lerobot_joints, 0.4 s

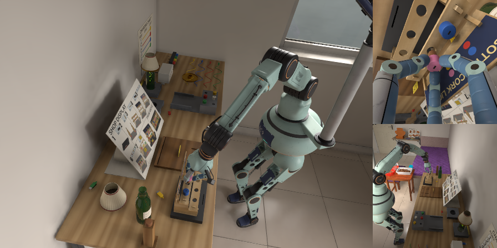R joints -32 45 73 -23 50 67, 574 295 163, 25 -12 -96, 89 -36 28, 18, tips 0 -17 147, 14 8 146, -15 9 147. Torso joints 291. Base. Camera 793 870 971, -22 -72 -66, -97 22 9
{"j1.pos": -31.9, "j2.pos": 45.1, "j3.pos": 72.6, "j4.pos": -22.7, "j5.pos": 49.9, "j6.pos": 67.2, "grip.pos": 12, "thumb_x.pos": 0.0, "thumb_y.pos": -17.1, "thumb_z.pos": 146.9, "index_x.pos": 13.7, "index_y.pos": 7.9, "index_z.pos": 146.1, "middle_x.pos": -15.2, "middle_y.pos": 8.7, "middle_z.pos": 146.7, "t1.pos": 290.7, "forward.pos": 0.0, "left.pos": 0.0, "turn_left.pos": 0.0}

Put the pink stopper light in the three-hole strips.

{"j1.pos": -31.7, "j2.pos": 46.0, "j3.pos": 72.7, "j4.pos": -23.0, "j5.pos": 48.9, "j6.pos": 67.6, "grip.pos": 2, "thumb_x.pos": -1.0, "thumb_y.pos": -5.1, "thumb_z.pos": 140.9, "index_x.pos": 2.7, "index_y.pos": 2.9, "index_z.pos": 140.1, "middle_x.pos": -1.2, "middle_y.pos": -2.3, "middle_z.pos": 137.7, "t1.pos": 290.7, "forward.pos": -0.1, "left.pos": 0.2, "turn_left.pos": 0.0}
